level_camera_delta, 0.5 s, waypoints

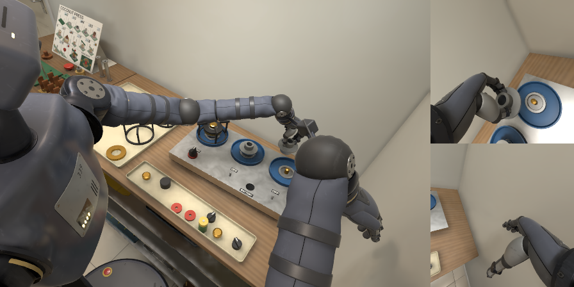R 271 440 243, 0 100 0, 100 0 6, 96, tips 15 -12 123, 21 106 124, 4 106 125, -13 107 122, -28 104 102. L 355 674 708, -1 100 1, -89 0 -46, 31, tips 15 -24 124, 24 -69 125, 6 -71 125, -10 -42 56, -22 -41 51. Base. Camera 871, 6 71 70, 100 -9 0

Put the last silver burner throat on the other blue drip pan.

R499500500 L517549454499527499485t502475492i498514496m500512496r499499500l501501501 B500500500
